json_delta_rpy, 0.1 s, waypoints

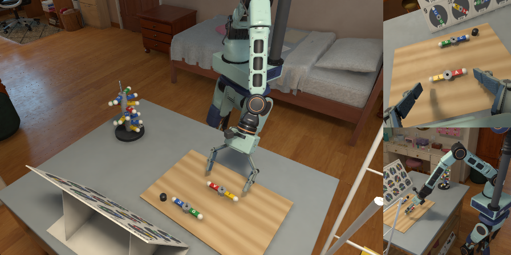R 460 470 899, 52 17 -84, 32 -95 1, 138. Base. Camera 892 942 1641, -42 -66 -63, -84 55 -2

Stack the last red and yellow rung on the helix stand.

{"arm": {"position": {"x": 14.8, "y": 2.7, "z": -18.2}, "rotation": {"roll": 0.1, "pitch": 0.0, "yaw": 0.6}}}
